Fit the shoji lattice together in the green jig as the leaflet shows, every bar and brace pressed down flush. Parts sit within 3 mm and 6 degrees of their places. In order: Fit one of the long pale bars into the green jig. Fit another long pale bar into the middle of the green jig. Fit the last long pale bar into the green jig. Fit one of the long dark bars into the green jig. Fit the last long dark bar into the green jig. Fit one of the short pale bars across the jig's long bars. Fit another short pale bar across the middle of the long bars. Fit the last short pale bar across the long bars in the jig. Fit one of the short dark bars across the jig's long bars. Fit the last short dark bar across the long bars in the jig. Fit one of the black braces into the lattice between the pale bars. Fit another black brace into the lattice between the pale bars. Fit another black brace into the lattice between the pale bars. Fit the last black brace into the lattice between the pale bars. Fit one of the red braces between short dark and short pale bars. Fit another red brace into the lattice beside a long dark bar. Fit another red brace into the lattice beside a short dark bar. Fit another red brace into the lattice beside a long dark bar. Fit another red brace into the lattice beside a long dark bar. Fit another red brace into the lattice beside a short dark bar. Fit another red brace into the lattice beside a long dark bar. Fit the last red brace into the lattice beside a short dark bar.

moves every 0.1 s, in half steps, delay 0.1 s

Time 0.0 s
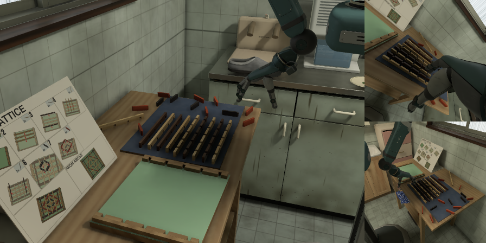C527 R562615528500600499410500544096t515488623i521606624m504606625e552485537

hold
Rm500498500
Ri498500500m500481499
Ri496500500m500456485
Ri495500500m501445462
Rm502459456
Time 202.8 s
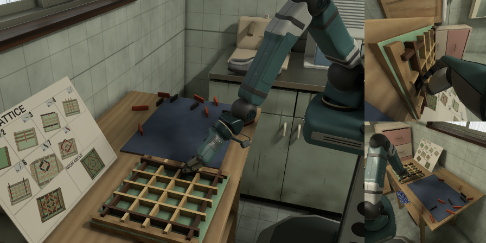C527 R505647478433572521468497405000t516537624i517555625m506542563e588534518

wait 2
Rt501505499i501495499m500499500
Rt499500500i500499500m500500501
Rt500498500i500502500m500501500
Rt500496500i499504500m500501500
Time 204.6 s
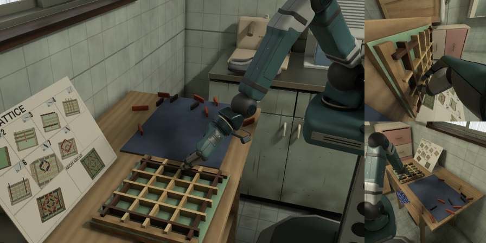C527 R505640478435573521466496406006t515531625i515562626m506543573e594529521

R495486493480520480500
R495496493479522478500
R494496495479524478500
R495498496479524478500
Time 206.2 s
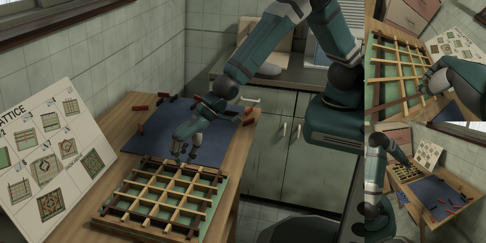C527 R503637472494599491408491461006t515531625i515562626m506543574e591530522

R498498499495508493500
hold
hold
hold
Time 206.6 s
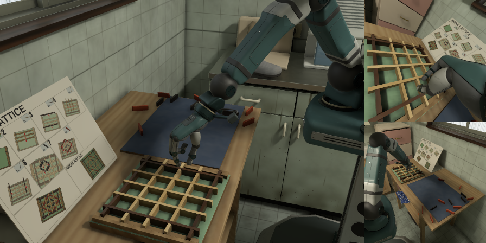C527 R503637472497599488406493467006t515531625i515562626m506543574e591531522

B500500498
B499500491
B498500480
R500500503 B496500469
B495500459
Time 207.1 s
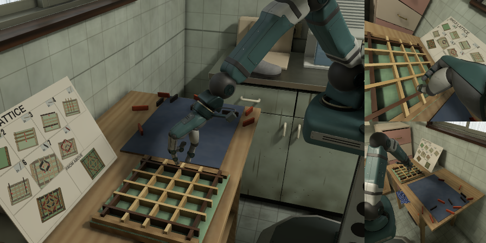C527 R501637478497599488405493470006t515531625i515562626m506543574e591531525

R500500503 B495500450
B494500443
B493500436
B492501430
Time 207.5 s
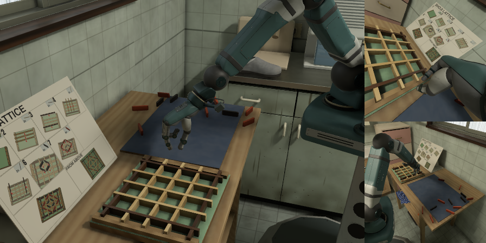C527 R496637497495599489402493483006t515531625i515562626m506543574e591531531

R499500502 B491501425
R500500503500502500500 B491501422
B491501420
B491501421
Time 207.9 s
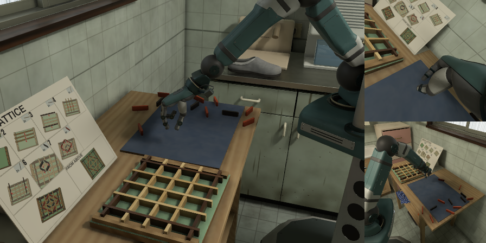C527 R494637536492599490401493509006t515531625i515562626m506543574e595531546

R499500502500500500500 B491501421
B492501424
B492501427
B493501433
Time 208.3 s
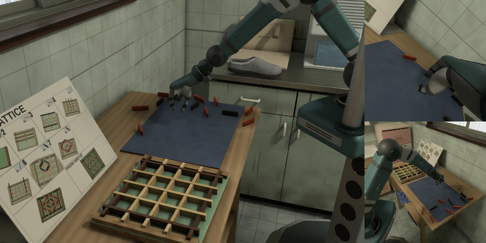C527 R499637566491599492405493529006t515531625i515562626m506543574e600531554

R501498498 B493501440
B494500448
B495500456
R500500500 B496500465
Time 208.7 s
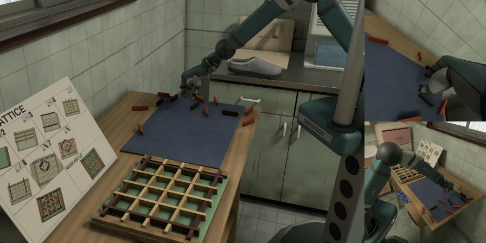C527 R511637594489599494412493548006t515531625i515562626m506543574e607531563

B497500475
R500500497 B499500486
hold
hold
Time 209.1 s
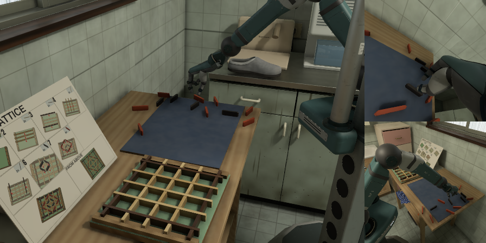C527 R515637603489599494416493553006t515531625i515562626m506543574e609531565

R500500500
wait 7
R502500501
hold
hold
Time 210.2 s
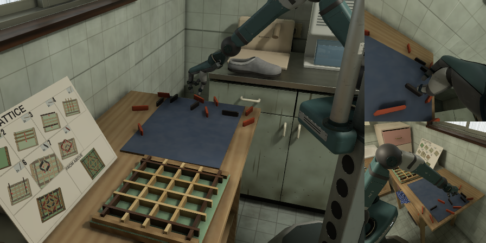C527 R515637603489599494416493553006t515531625i515562626m506543574e609531565

hold
R500512503
R503528505
R503540505
R505544504
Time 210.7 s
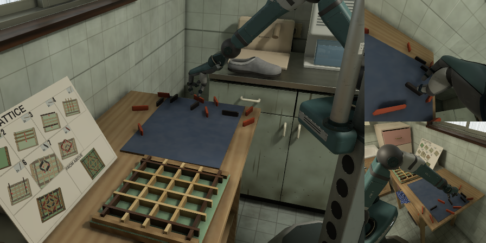C527 R516641603489599495416493553006t515531625i515562626m506543574e607533566

R503538502
R502532501
R502520501
R502512501
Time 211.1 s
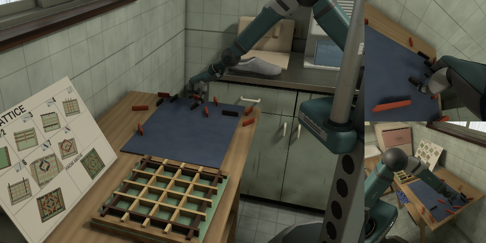C527 R516649604489599495416493553006t515531625i515562626m506543574e604536568

R500506500
R500502500
hold
hold
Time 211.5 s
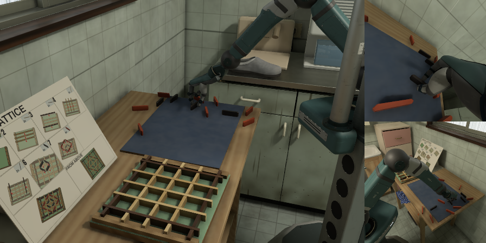C527 R516650604489599495416493554006t515531625i515562626m506543574e603536568

Rt500507500i501494500
hold
Rt500507500i501494500
Rt500507500i501494500
R500496500t500504498i500495498
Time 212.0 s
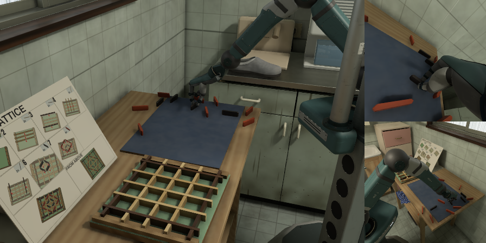C527 R516650604489599495416493554000t515537625i516557626m506544574e603536568

R500486500500500500500t501508497i501491497m500500498
R500470500t501511495i502489495m500500497
R500452500m500500497
R494444485500496500500t501512496i502489496m500500497
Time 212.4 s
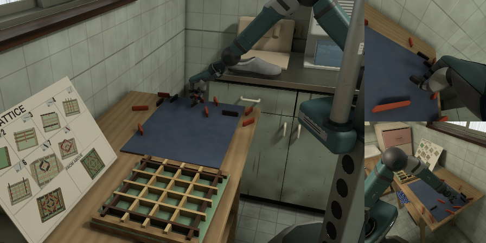C527 R516646604489599495416493554000t515538625i516556626m506544572e605535568

R482446458500492500500m500500497
R472462432499488502500m500500497
R464482413499484502500
R459496404498482499500t502511497m500500497
